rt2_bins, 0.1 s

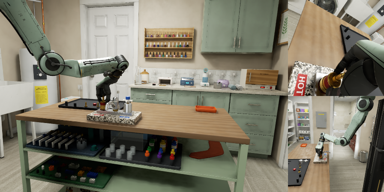R 524 -176 917, 0 0 -100, 29 96 0, 18, tips 19 30 148, 20 81 150, 8 54 76, -13 52 68. Base. Camera -400 -786 1143, 92 35 -17, 36 -93 2

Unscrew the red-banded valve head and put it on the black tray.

0 128 128 127 127 128 106 216 128 128 128 128 128 128 128 128 128 128 128 128 128 128 128
